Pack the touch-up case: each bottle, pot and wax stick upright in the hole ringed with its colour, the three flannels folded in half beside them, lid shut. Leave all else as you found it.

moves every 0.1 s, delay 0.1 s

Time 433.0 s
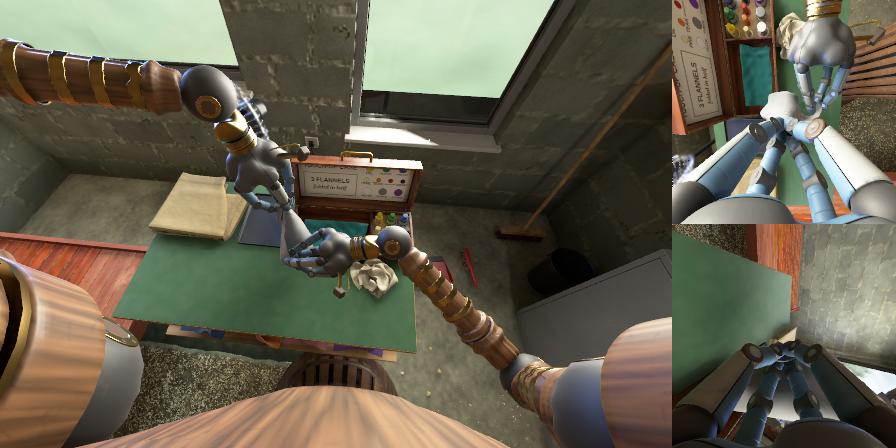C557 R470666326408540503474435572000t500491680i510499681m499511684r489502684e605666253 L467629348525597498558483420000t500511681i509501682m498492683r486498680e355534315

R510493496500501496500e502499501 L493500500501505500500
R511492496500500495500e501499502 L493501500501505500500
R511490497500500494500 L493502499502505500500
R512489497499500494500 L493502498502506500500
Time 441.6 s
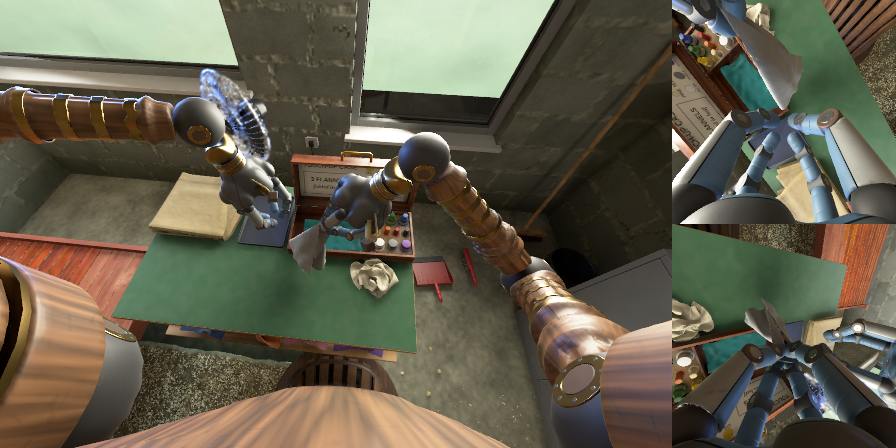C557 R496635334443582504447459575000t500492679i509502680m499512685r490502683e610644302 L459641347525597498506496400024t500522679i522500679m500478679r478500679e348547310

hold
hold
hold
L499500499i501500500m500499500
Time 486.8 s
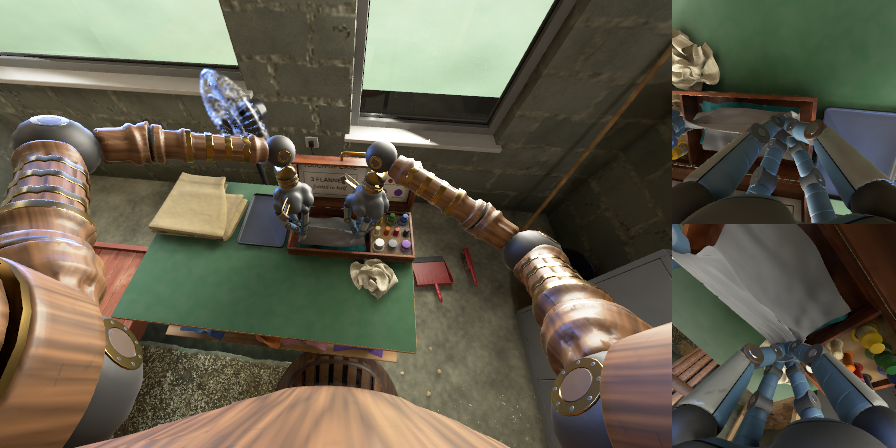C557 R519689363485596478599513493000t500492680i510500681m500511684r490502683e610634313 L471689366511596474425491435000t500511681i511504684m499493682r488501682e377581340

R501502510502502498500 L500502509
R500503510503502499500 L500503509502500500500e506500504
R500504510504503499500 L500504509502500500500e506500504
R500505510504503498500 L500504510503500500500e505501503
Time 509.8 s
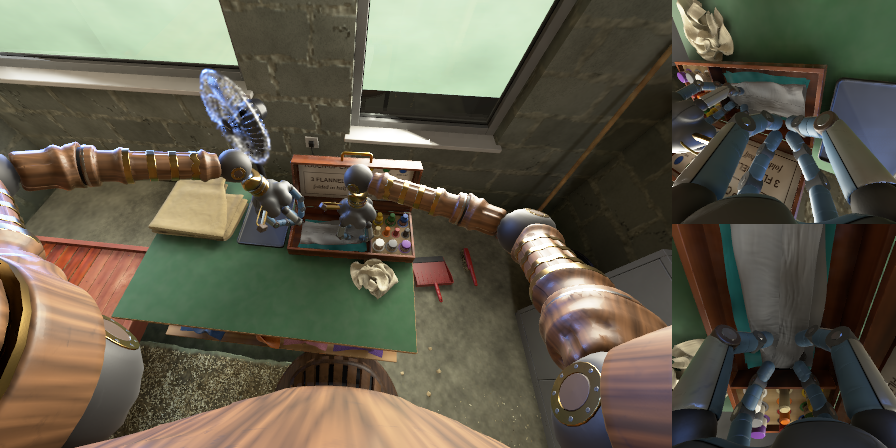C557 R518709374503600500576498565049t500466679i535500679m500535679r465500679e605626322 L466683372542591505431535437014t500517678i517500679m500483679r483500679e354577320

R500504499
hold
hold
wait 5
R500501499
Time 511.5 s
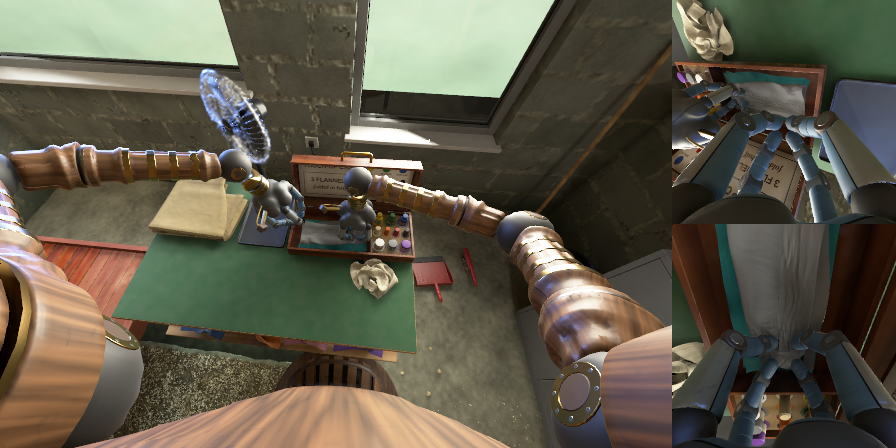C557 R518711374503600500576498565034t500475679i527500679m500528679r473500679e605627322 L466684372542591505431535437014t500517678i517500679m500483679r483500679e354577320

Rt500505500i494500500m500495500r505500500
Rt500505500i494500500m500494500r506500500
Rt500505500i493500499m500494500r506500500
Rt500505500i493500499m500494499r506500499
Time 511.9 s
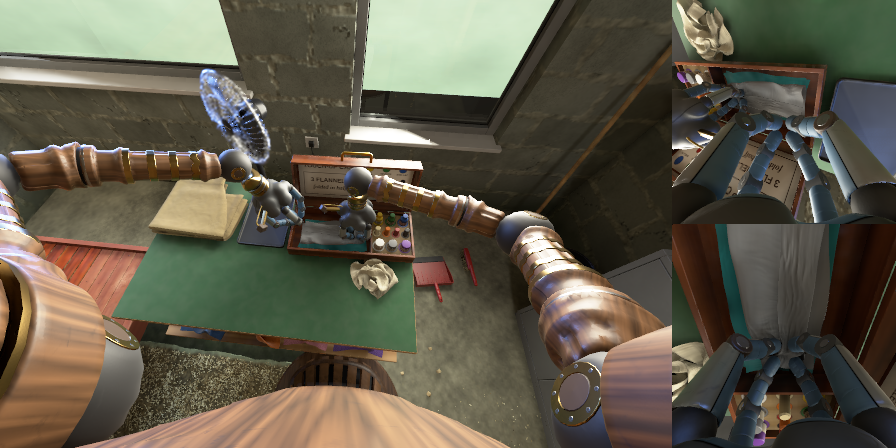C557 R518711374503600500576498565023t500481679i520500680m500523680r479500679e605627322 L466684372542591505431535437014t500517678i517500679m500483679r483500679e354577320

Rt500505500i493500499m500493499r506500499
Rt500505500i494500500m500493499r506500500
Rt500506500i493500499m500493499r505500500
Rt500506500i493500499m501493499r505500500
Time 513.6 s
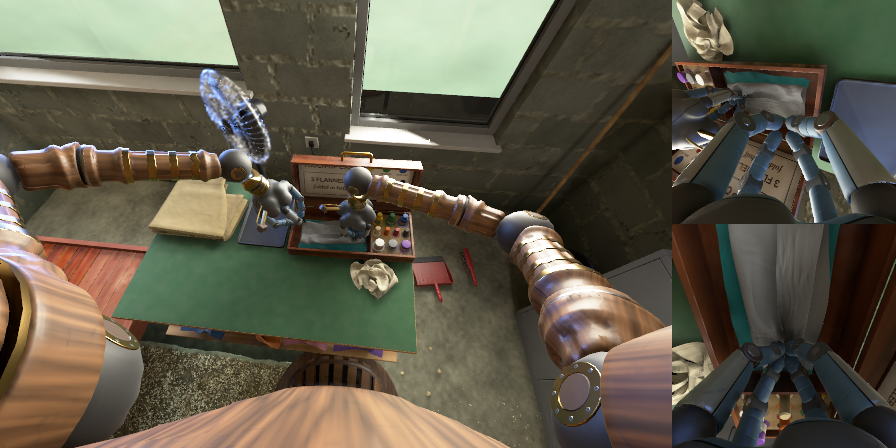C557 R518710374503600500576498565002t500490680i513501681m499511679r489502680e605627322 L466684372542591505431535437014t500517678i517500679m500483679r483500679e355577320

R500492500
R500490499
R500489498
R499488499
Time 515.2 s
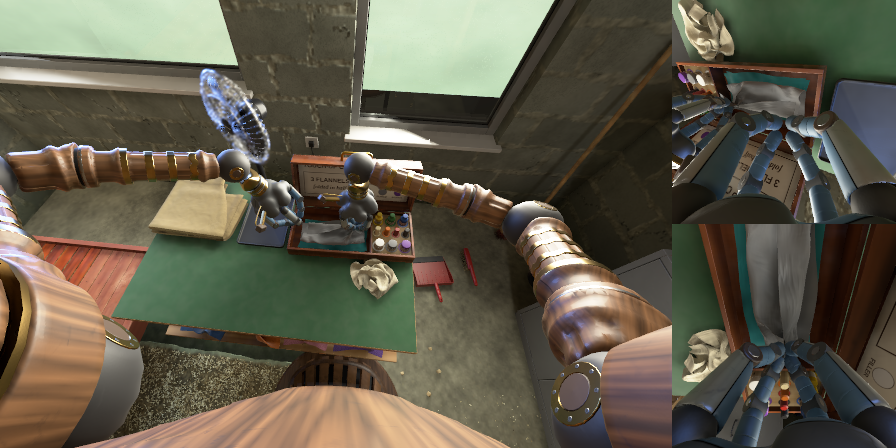C557 R517696373503600500576498565001t500490680i513501681m500511679r489502680e607622324 L465683372543590505431536437014t500517678i517500679m500483679r483500679e354577319

R492485498 L493496496499500497500
R493483498500500501500 L493496496500500497500
R493482497 L493495494499500497500t500501500i501500500m500499500r499500500
R493481497500500501500 L492495494499500496500
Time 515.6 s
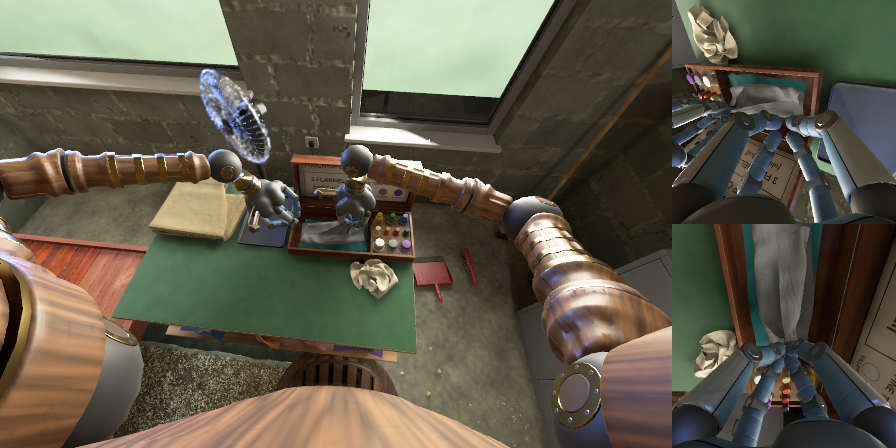C557 R514690373501600500576499565001t500490680i513501681m500511679r489502680e606620326 L463681370547588504432538437016t500518678i518500679m500482679r482500679e351578315

R492480497e498491507 L492495494499500496500t500502500i502500500m500498500r498500500
R492478496500500501500 L492495494499500496500r499500500e492501488
R492477496 L492495494499501496500r498500500e492503487
R492476496500500502500 L492495493499501496500r499500500e492507485
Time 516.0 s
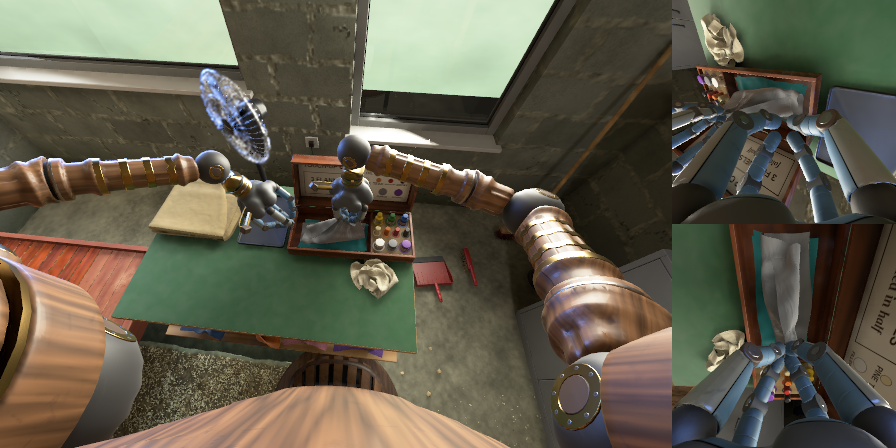C557 R510680372500600500576500565001t500490680i513501681m500511679r489502680e606617329 L459679368552585502435541436020t500520678i520500679m500480679r480500679e347578309

R491476495 L493496493499500496500t500501500i501500500m500499500r498500500e492507485
R491475495500500501500 L493496492499500495500r499500500
R491474495500500502500 L494496492499501495500t500502500i502500500m500498500r499500500
R493474494 L495496492499500496500r499500500
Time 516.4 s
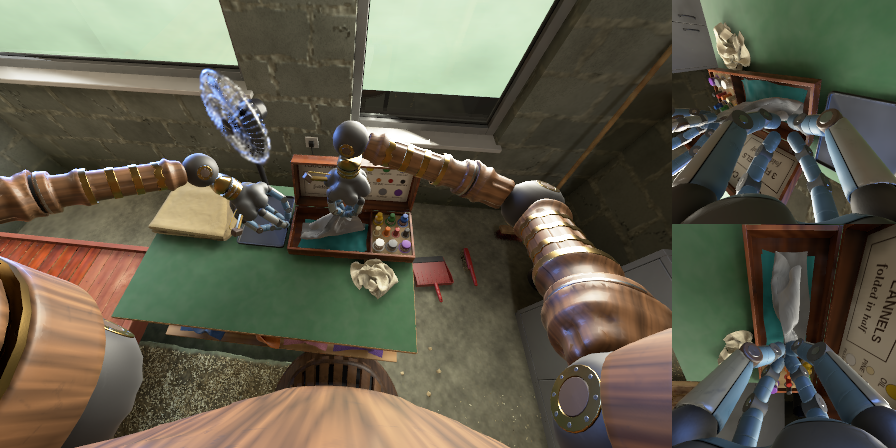C557 R506669370497600501576502565001t500490680i513501681m500511679r489502680e604613331 L456677365558582501437545436021t500521678i520500679m500479679r479500679e343581301

R495473494500500502500e499487507 L497496491499500496500
R497472495e505472511 L499497491499501495500
R499472495e505470511 L499497491499500495500t500501500i501500500m500499500r499500500
R500471495499500501500e504479507 L499497490499500495500
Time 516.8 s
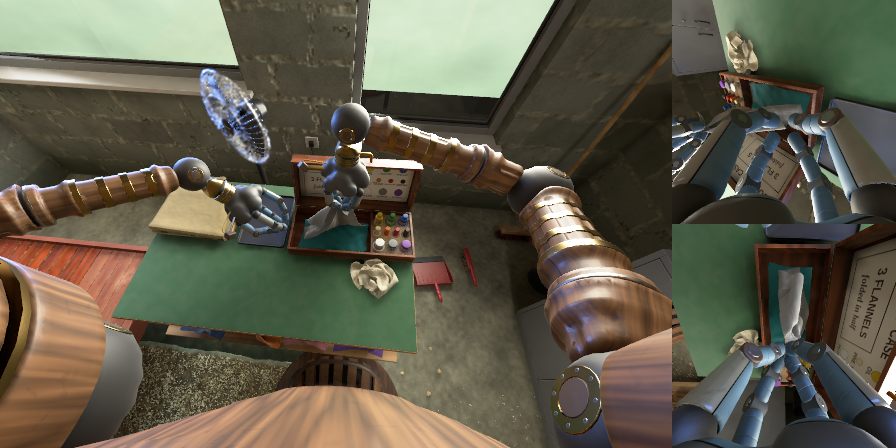C557 R504657368495600501576503565001t500490680i513501681m500511679r489502680e605606335 L455675362563577499440548436024t500522678i522500679m500478679r478500679e340585295

R500470494499500502500e503483505 L498497490499500495500i501500500m500499500r499500500
R500469495e506472507 L499497490499500495500r499500500
R500469496500500501500e505467508 L499497490499501495500t500501500i501500500m500499500r499500500
R500470495e504477505 L499497490499501495500r499500500
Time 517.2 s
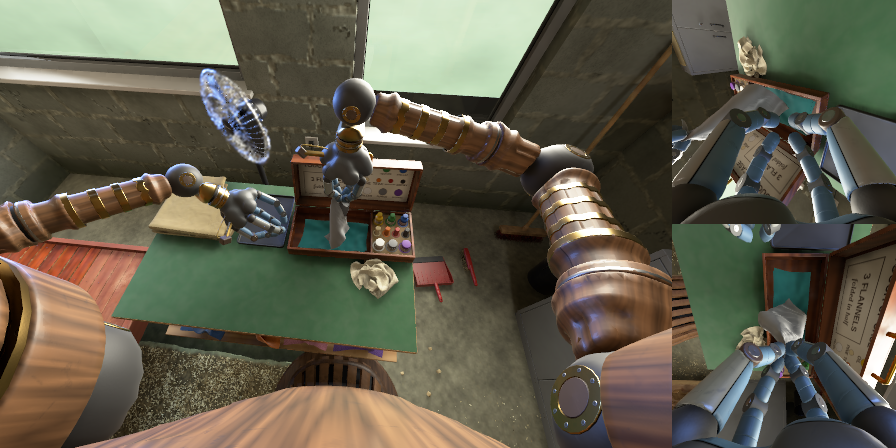C557 R504644367493600501576505565001t500490680i513501681m500511679r489502680e607595338 L454674358569572498444551435026t500523678i523500679m500477679r477500679e338590288

R500472494500499501500e502484503 L498497491499500496500
R500474493e505478503 L499498490499500496500
R501477492500500501500e506471503 L499498490499500495500t500501500i501500500m500499500r499500500
R501479488e507478501 L499498490499500495500
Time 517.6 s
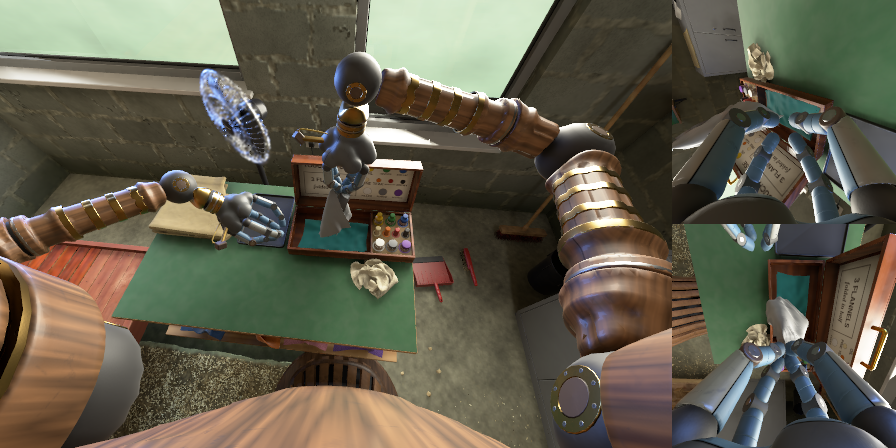C557 R504632364492600501575505566001t500490680i513501681m500511679r489502680e608584340 L454673354574567497448554434027t500524678i523500679m500477679r477500679e337594281

R501481484499500501500e504488500 L499498490499500496500i501500500m500499500r499500500
R503483481499500501500e506494498 L500498490499500496500
R504486478500500501500e507496497 L499499491499500496500t500501500i501500500m500499500r499500500
R504491477500500501500 L500499491499501496500i501500500m500499500r499500500
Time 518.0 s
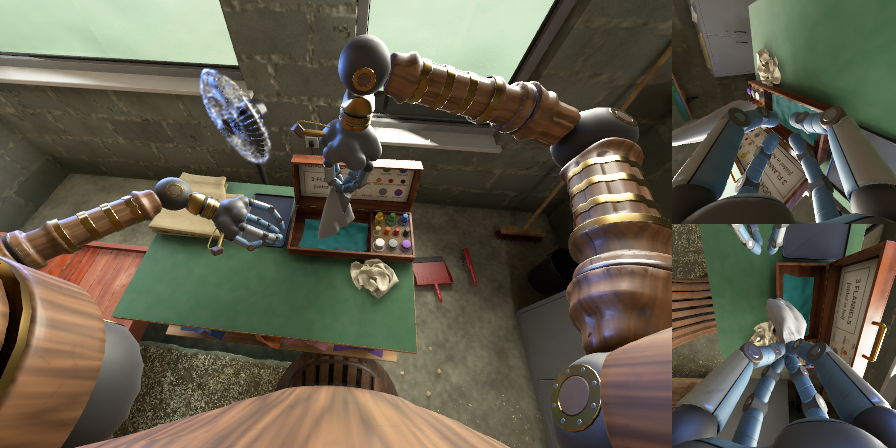C557 R505624357490600501575506566001t500490680i513501681m500511679r489502680e611577340 L454672350578562496452557433029t500524678i524500679m500476679r476500679e337599275

R504496478 L500499491499501496500
R503498479 L499499492499500497500
R503499480 L499499492499500497500t500501500i501500500m500499500r499500500
R503500481 L500499492499500497500
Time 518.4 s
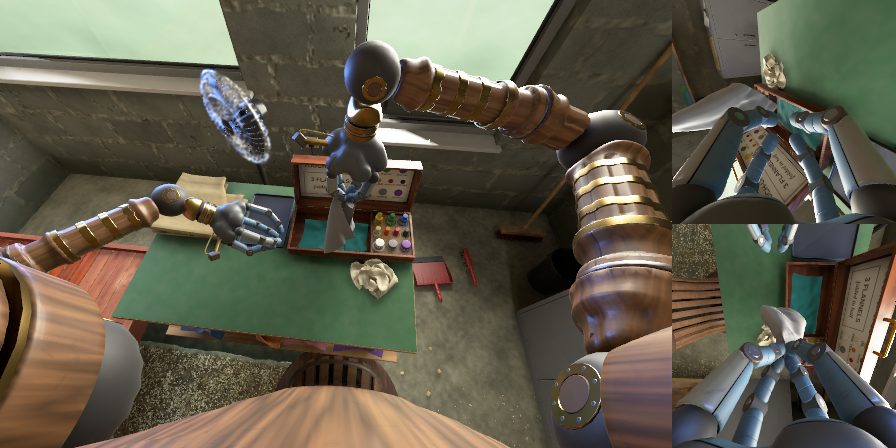C557 R506622348490599501575507566001t500490680i513501681m500511679r489502680e613577339 L453672346581558494454558433031t500525678i525500679m500475679r475500679e337602270

R503500482 L500499493499500497500
R502500484 L500499494500500497500
R502500486 L499500495500500498500
R501499491 L500500496
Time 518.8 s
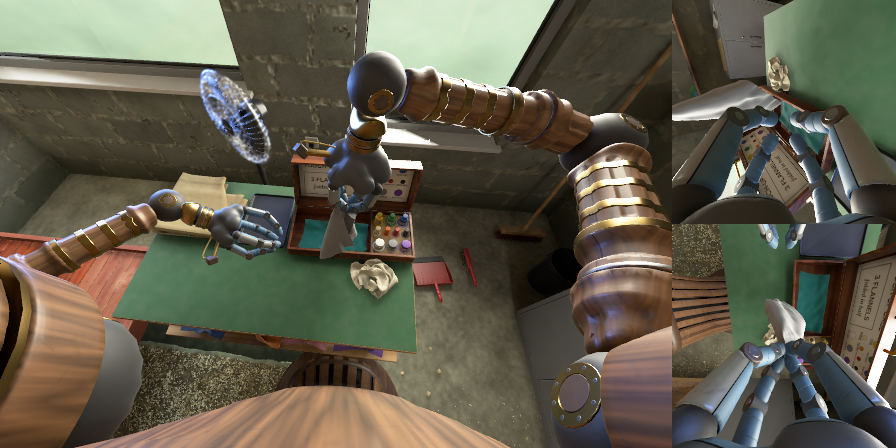C557 R507622341490599501575507566001t500490680i513501681m500511679r489502680e615578338 L453672344584554494457560432032t500526678i526500679m500474679r474500679e337606265

R501499496e501496500
Le499497504
hold
hold
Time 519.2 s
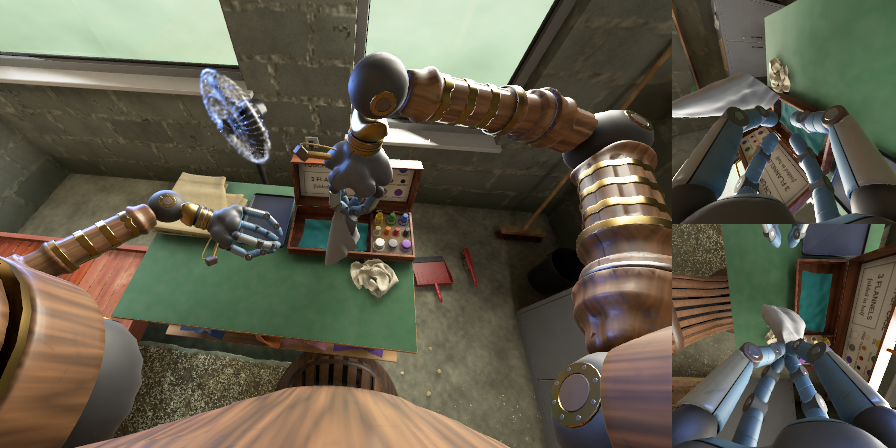C557 R507622339490599501575507566001t500490680i513501681m500511679r489502680e615577338 L453671344584554494457560432032t500526678i526500679m500474679r474500679e337605265

hold
hold
hold
L501500499
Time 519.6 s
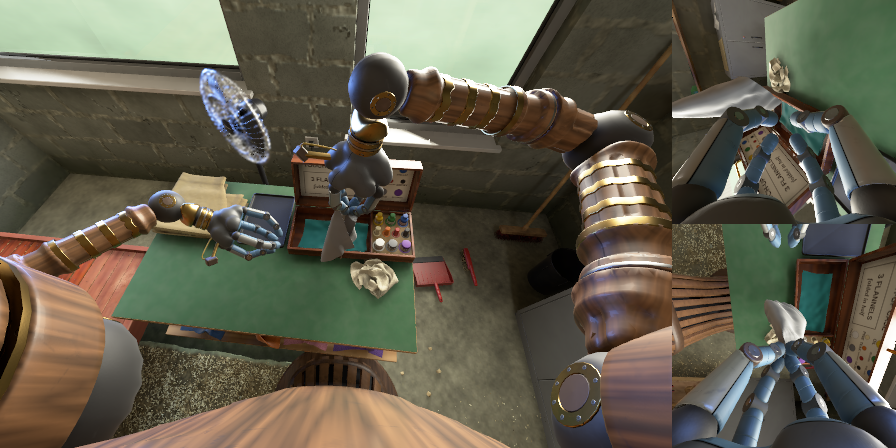C557 R507622339490599501575507566001t500490680i513501681m500511679r489502680e615577338 L453671344584554494457560432032t500526678i526500679m500474679r474500679e337605265

hold
hold
hold
hold
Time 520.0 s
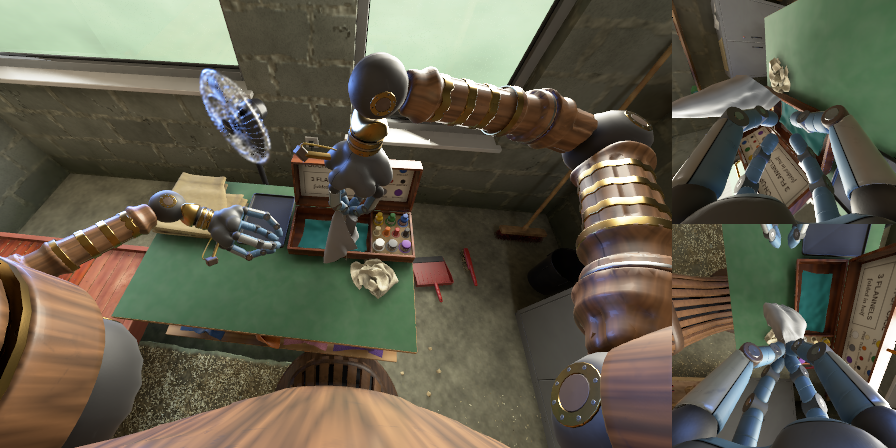C557 R507622339490599501575507566001t500490680i513501681m500511679r489502680e615577338 L453672344584554494457560432032t500526678i526500679m500474679r474500679e337605265

hold
hold
hold
hold
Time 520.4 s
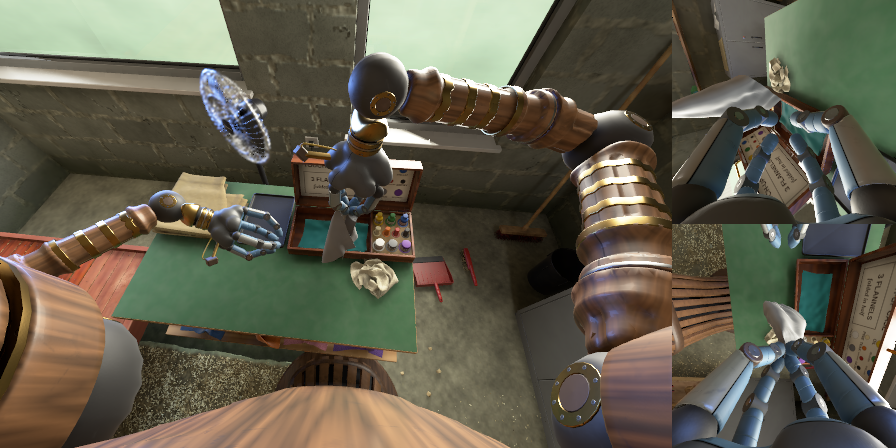C557 R507622339490599501575507566001t500490680i513501681m500511679r489502680e615577338 L453672344584554494457560432032t500526678i526500679m500474679r474500679e337605265

hold
hold
hold
hold
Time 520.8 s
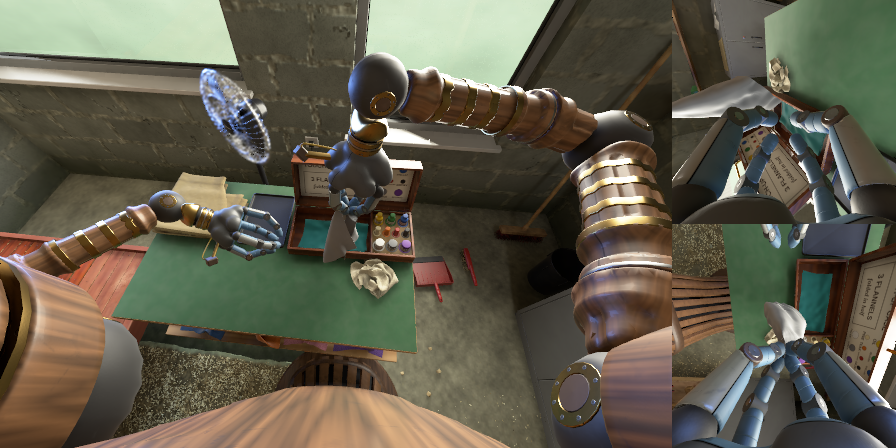C557 R507622339490599501575507566001t500490680i513501681m500511679r489502680e615577338 L453672344584554494457560432032t500526678i526500679m500474679r474500679e337605265

hold
hold
hold
hold
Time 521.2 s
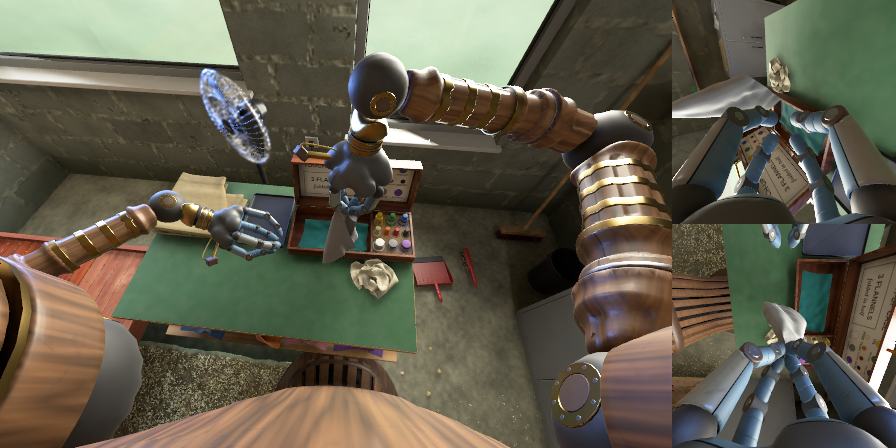C557 R507622339490599501575507566001t500490680i513501681m500511679r489502680e615577338 L453672344584554494457560432032t500526678i526500679m500474679r474500679e337605265

R501499499501494500500
R501499499502487500500
R500500498502483500500
R500500498502481500500
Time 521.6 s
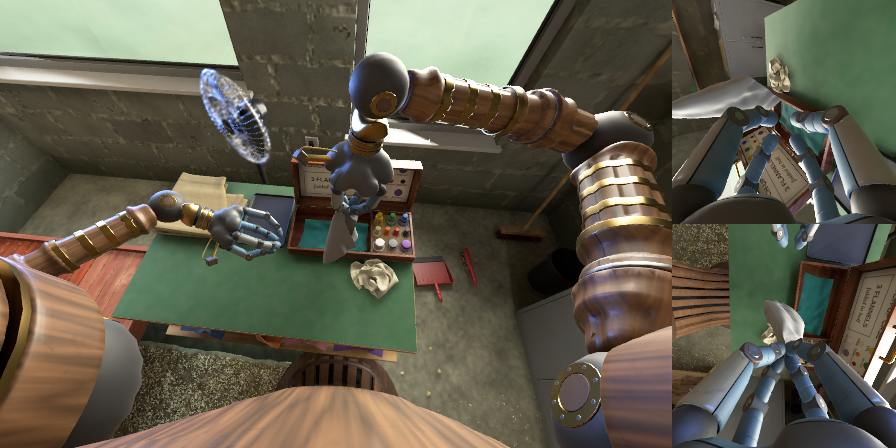C557 R508622340490599501566506575001t500490680i513501681m500511679r490502680e615577338 L453672344584554494457560432032t500526678i526500679m500474679r474500679e337605265

R500500499502479500500
R501499499502477500500
R501499499502475500500i461499471m500466475
R500500499503474500500e499498500
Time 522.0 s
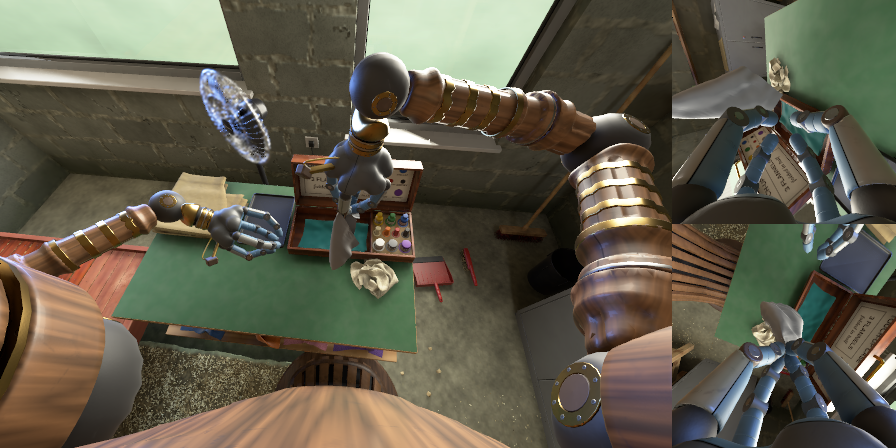C557 R508622339490599501537503593001t500490680i513501681m500511679r490503680e615578338 L453672344584554494457560432032t500526678i526500679m500474679r474500679e337605265

R500500498503472500500
R500499498503471499500
R500499499504470499500
R500500499504469500500
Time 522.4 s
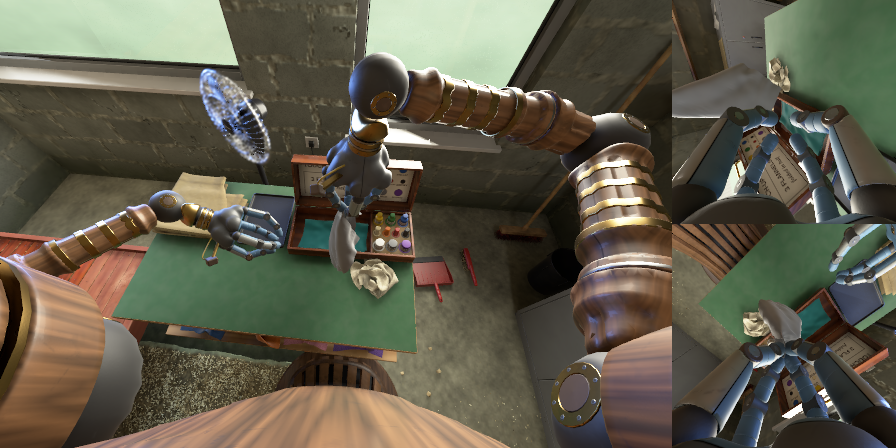C557 R507622339490599501494499600001t500490680i513501681m500511679r490503680e615578338 L453672344584554494457560432032t500526678i526500679m500474679r474500679e337605265

R500500499503468500500e503500499
R501499499503467500500
R501499498503467500500
R500500498503468499500
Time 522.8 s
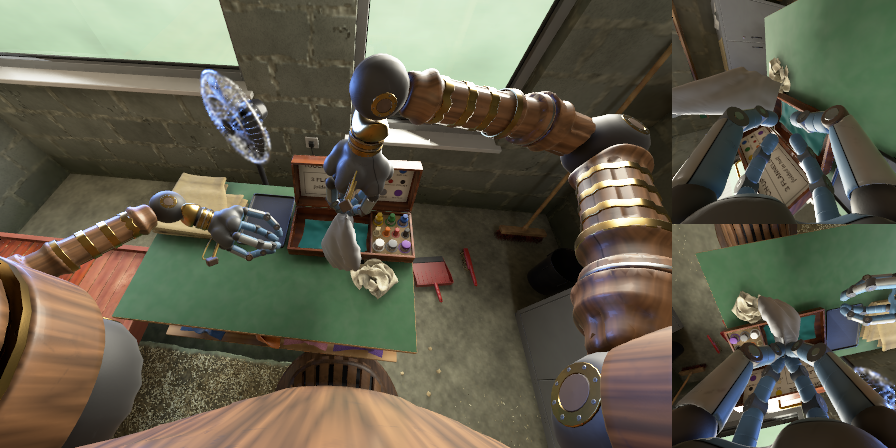C557 R508622340489599501447494585000t500490680i511503680m501510678r490503680e615578338 L453672344584554494457560432032t500526678i526500679m500474679r474500679e337605265

R500500499504468499500
R500500499504468500500e500497500
R500499498503469500500
R500499499503470500500e502487500
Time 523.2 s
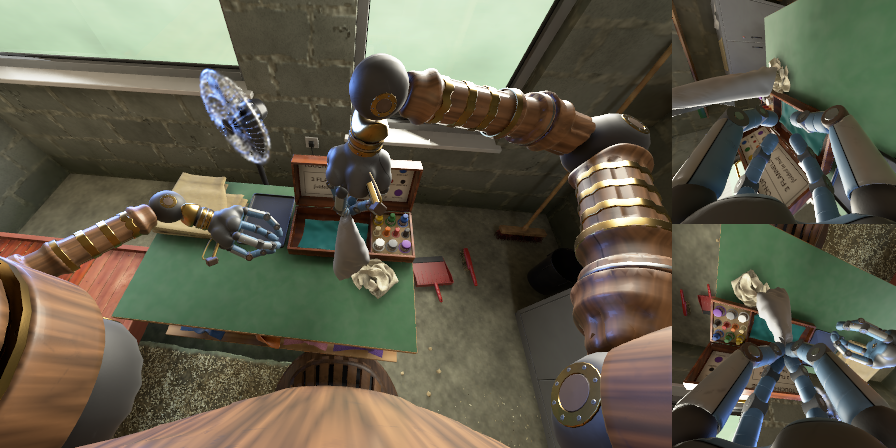C557 R508622339490599501413491549000t500490680i511502680m501510678r490503680e615578338 L453672344584554494457560432032t500526678i526500679m500474679r474500679e337605265

R500499499503472500500e506478499
R501499499503473500500
R501500498503475500500
R500500499503476500500
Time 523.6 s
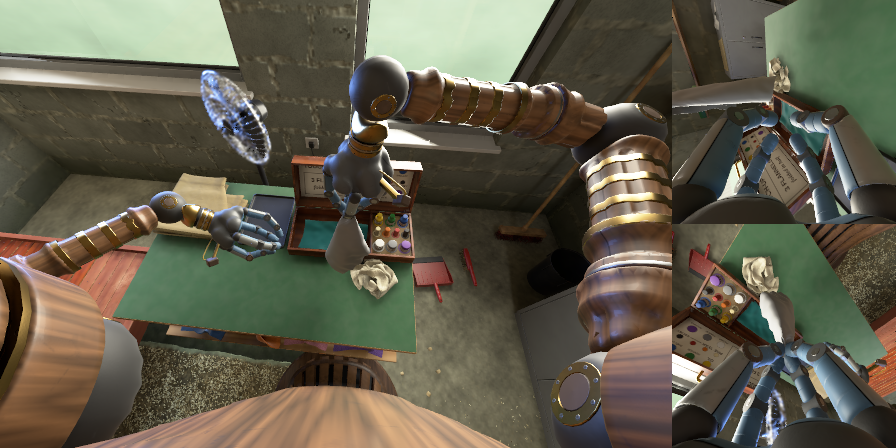C557 R508623339490599501401490507000t500490680i512502680m501510678r490503680e617573338 L453673344584554494457560432032t500526678i526500679m500474679r474500679e337606265

R500499499502478500500e501498500
R500500499502481500500
R500500499502483500500
R500499498502485500500
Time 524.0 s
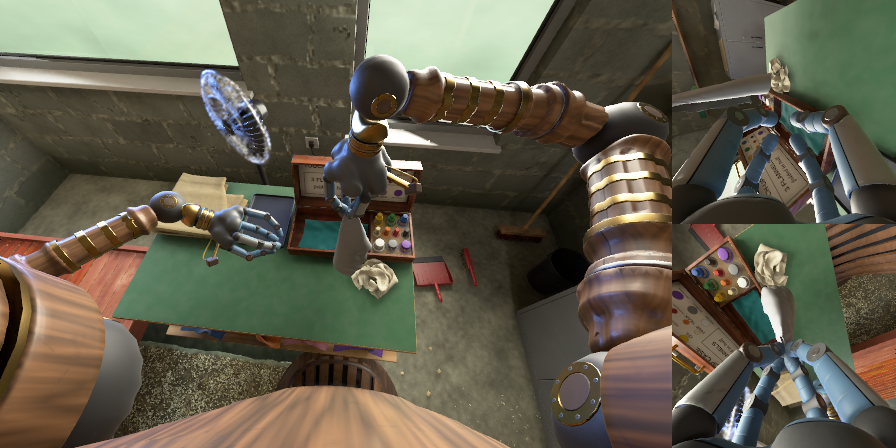C557 R507623340489599501404490475000t500490680i512502680m501510678r490503680e617573337 L453672344584554494457560432032t500526678i526500679m500474679r474500679e337605265

R500499498501491500500
hold
hold
hold
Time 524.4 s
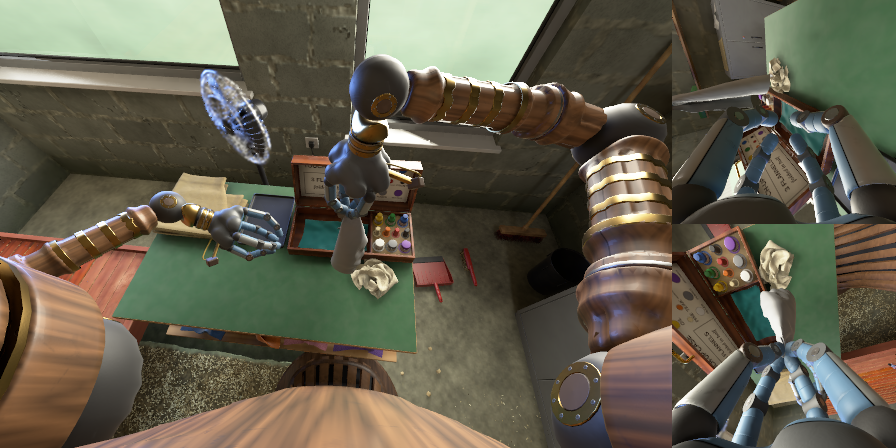C557 R507623339489599501407490464000t500490680i512502680m501510678r490503680e617574337 L453672344584554494457560432032t500526678i526500679m500474679r474500679e337605265

hold
hold
hold
hold
